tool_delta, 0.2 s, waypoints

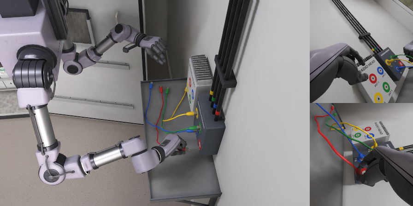R 103 1086 611, 72 69 7, 27 -37 89, 2, tips 13 33 124, 21 57 126, 5 45 63, -12 43 56, -28 40 51. L 24 935 979, 63 55 -55, -38 83 40, 13, tips 15 -27 125, 22 -66 125, 5 -44 74, -11 -40 66, -27 -37 60. Base. Camera 1211, -1 79 62, 100 1 0

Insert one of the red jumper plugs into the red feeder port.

R481520513484505488498t506524491i498477488m500500500r500499500l500500500 L499499500499500499499t499500499i500500500m500500500r500500500l500500500
